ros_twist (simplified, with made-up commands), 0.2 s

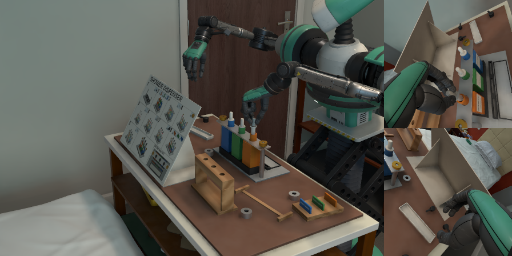R 420 -390 1056, 0 0 -100, 86 50 0, 37, tips 15 21 124, 24 73 125, 6 73 125, -10 40 67, -21 39 60. L 429 25 1022, 3 -3 -100, -50 86 -4, 3, tips 15 -36 124, 24 -54 125, 6 -54 125, -10 -43 56, -22 -42 51. Base. Camera 1270 1227 1627, -42 -82 -40, -89 46 -1

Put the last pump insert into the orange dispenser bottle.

right_twist: {linear: {x: 0.000, y: 0.000, z: 0.000}, angular: {x: 0.00, y: 0.00, z: 0.00}}
right_gripper: {position: 0.037}
right_thumb: {thumb_x: 0.000, thumb_y: 0.000, thumb_z: 0.000}
right_index: {index_x: 0.000, index_y: 0.000, index_z: 0.000}
right_middle: {middle_x: 0.000, middle_y: 0.000, middle_z: 0.000}
right_ring: {ring_x: 0.000, ring_y: 0.000, ring_z: 0.000}
right_little: {little_x: 0.000, little_y: 0.000, little_z: 0.000}
left_twist: {linear: {x: -0.002, y: 0.002, z: -0.073}, angular: {x: 0.00, y: 0.00, z: 0.00}}
left_gripper: {position: 0.000}
left_thumb: {thumb_x: 0.000, thumb_y: 0.000, thumb_z: 0.000}
left_index: {index_x: 0.000, index_y: 0.000, index_z: 0.000}
left_middle: {middle_x: 0.000, middle_y: 0.000, middle_z: 0.000}
left_ring: {ring_x: 0.000, ring_y: 0.000, ring_z: 0.000}
left_little: {little_x: 0.000, little_y: 0.000, little_z: 0.000}
cmd_vel: {linear: {x: 0.000, y: 0.000}, angular: {z: 0.00}}
